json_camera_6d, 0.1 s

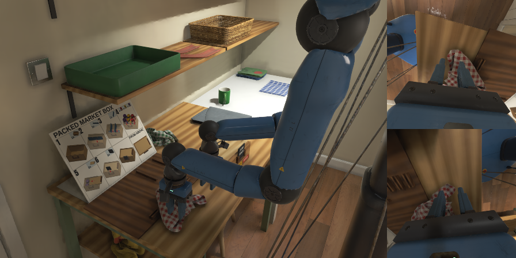R 54 204 1139, 0 88 48, 83 27 -49, 32. L -56 271 1006, 0 87 49, -88 -23 42, 32. Base. Camera 815, 0 -88 -48
{"right": {"position": [0.054, 0.204, 1.139], "rotation": [0.556, -0.399, 0.730, 0.831, 0.269, -0.486], "gripper": 0.032}, "left": {"position": [-0.056, 0.271, 1.006], "rotation": [-0.478, 0.426, -0.768, -0.878, -0.235, 0.416], "gripper": 0.032}, "base": [0.000, 0.000, 0.000]}

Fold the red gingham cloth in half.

{"right": {"position": [0.052, 0.217, 1.136], "rotation": [0.630, -0.371, 0.683, 0.777, 0.314, -0.546], "gripper": 0.036}, "left": {"position": [-0.051, 0.282, 1.011], "rotation": [-0.399, 0.441, -0.804, -0.917, -0.203, 0.344], "gripper": 0.034}, "base": [0.000, 0.000, 0.000]}
